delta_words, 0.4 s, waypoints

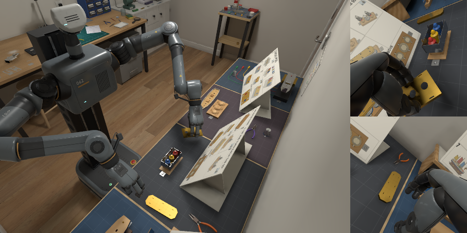R -145 733 370, 0 100 -1, 83 -1 -56, 60, tips 17 9 124, 27 85 125, 6 85 125, -13 40 66. L 111 779 700, -1 100 -1, -18 1 98, 40, tips 17 -17 124, 26 -72 124, 6 -75 124, -13 -42 57. Base. Camera 1658, 2 70 72, 100 -3 0

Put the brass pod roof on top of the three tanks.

R right 0 close 1t500500500i500500500m500500500r500500500 L left 24 up 25 near 31 ccw 15 close 15t502486498i500506499m500507498r500501501 B500500500
